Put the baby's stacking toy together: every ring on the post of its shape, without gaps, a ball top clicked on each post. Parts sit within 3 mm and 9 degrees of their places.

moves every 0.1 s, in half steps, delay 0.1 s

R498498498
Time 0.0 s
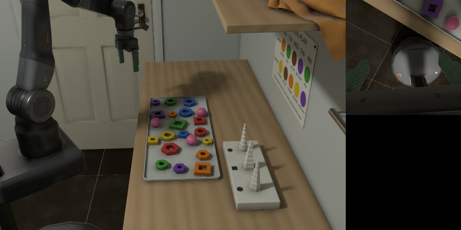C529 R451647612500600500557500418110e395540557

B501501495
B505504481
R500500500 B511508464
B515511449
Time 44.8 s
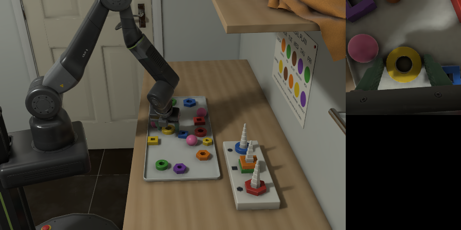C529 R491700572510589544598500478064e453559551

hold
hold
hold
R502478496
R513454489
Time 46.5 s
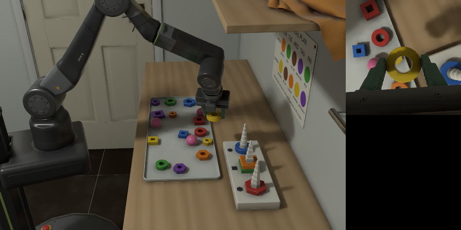C529 R536668541513589544596500471054e455559534

R581472445500504500500
R570480452500504498500
R553490465500504498500
R534496479
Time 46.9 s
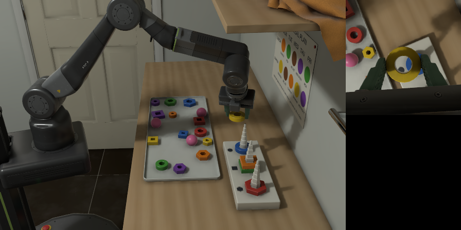C529 R553662529514589543595500468054e464569529

R515500491
R502498496
hold
hold
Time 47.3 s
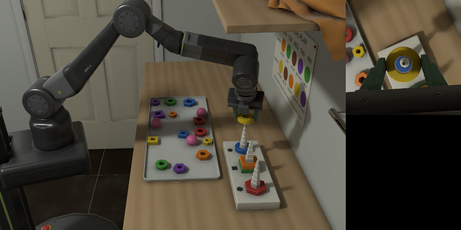C529 R558662526515589543595500468054e467572527

hold
hold
R496498504
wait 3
R498522502
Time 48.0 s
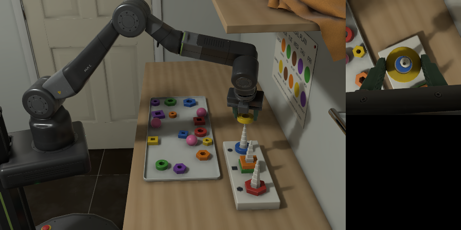C529 R558662526515589543595500468054e467572527

R498550502
R498576502
R498584500
R498580500
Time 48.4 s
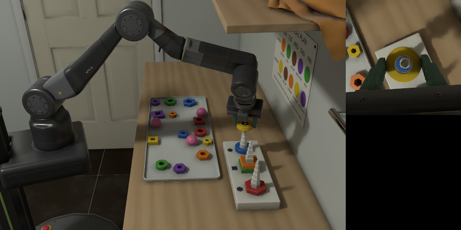C529 R558671526515589543595500468055e470576527

R498566502
R496546502
R496530502
R498516502
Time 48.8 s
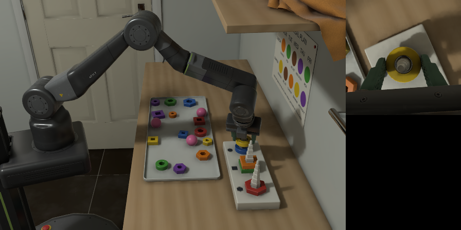C529 R558686526515589543595500468055e475582526

R498508502
R498502502
hold
hold
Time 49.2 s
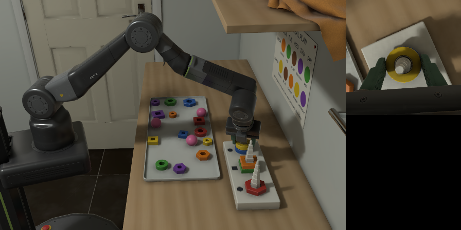C529 R558689526515589543595500468054e476584526

R498498502500500500515
hold
hold
hold
R498498500
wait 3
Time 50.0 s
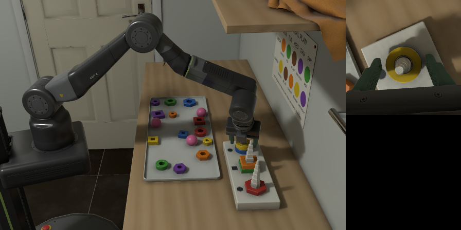C529 R558689526515589543595500468069e476584526

R498474502
R495448506
R488420519
R481410538500496500500
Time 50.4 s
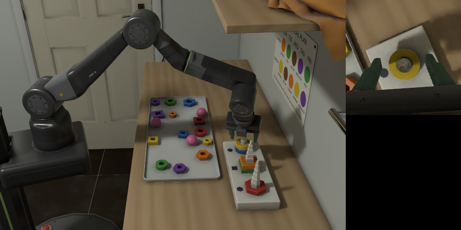C529 R558682527515589543595500467069e474581526

R472418566500492500500
R462442587500490500497
R457466599500490500500
R455482602500490500500
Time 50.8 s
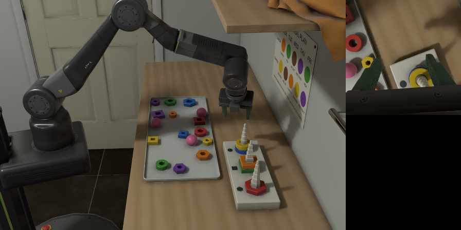C529 R552667542513589544596499473069e465570533

R455498604500488500500
R453506604500488500500
R453514604500488502500
R455518602500490500500
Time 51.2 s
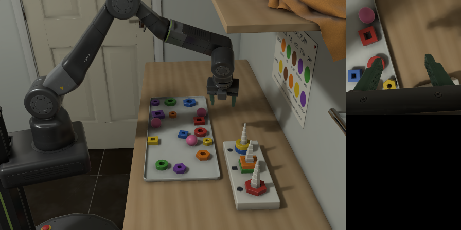C529 R542667564509589544598500481066e459563544

R455524602502490500500
R455526600502488500500
R455528598500488500500
R455530600500488500500
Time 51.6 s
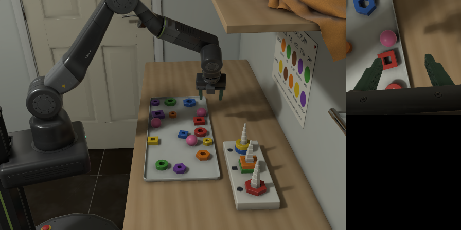C529 R533673586505589545599500489066e456562555

R455532600500488500500
R457534599500490500500
R455534596500490500500
R455534596502488500500
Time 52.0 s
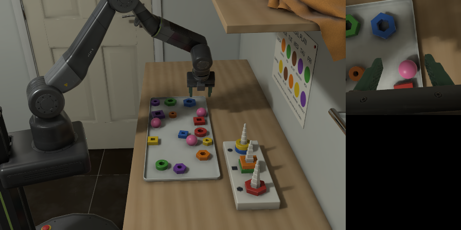C529 R524680608501589545600500497066e455564566

R460532589502488500500
R465528577500492500500
R473518558500494500500
R483510537
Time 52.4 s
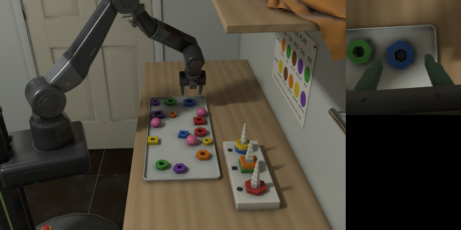C529 R516687627498589545600500505066e454568578

R493502515502498498500
hold
hold
hold
